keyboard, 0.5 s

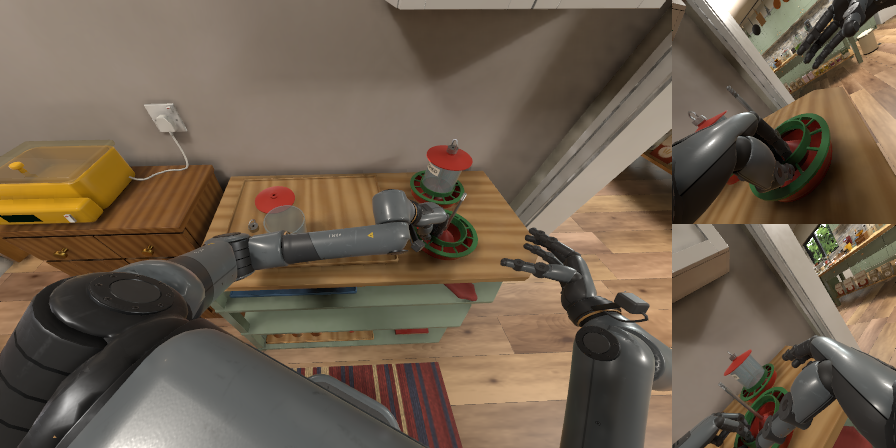R 407 414 283, -58 26 77, 80 0 60, 96, tips 17 -13 122, 29 106 123, 6 107 125, -18 107 121. L 266 505 393, 27 96 10, -86 29 -42, 3, tips 17 -38 123, 24 -57 125, 6 -58 124, -14 -43 56. Base. Head 25 49. Camera 1312, 0 76 65, 100 0 0

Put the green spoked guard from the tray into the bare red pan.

L> z12 thumb 0 6 1 index 1 -6 0 middle 0 -4 1 ring 0 2 9
